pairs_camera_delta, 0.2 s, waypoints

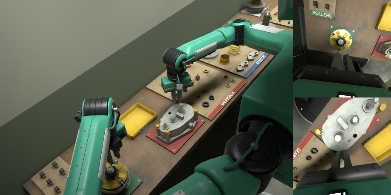R 127 10 1168, 10 74 67, -96 24 -12, 12. L -103 186 864, 10 73 67, 66 -56 50, 19. Base. Camera 880, -10 -73 -67

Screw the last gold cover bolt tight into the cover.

R: position x=+0 y=+0 z=-1 rotation rx=+3.6 ry=+24.9 rz=+22.4 grip=-12 | L: position x=+1 y=+0 z=+0 rotation rx=+0.0 ry=+0.3 rz=+0.7 | base forward=-1 left=+0 turn_left=+0.0
